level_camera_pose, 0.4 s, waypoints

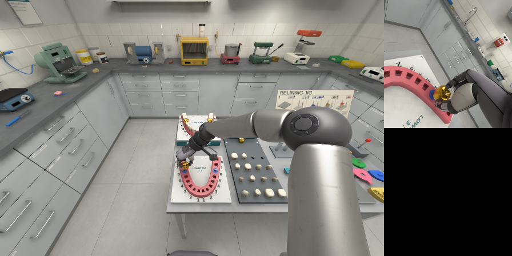R -31 506 313, 0 100 0, -97 0 -23, 16, tips 13 18 105, 13 56 105, 6 38 53, -8 36 47. Base. Camera 566, 0 67 74, 100 0 0
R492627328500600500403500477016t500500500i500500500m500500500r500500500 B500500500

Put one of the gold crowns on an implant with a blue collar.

R491628327500600500404500473001t501514497i502486496
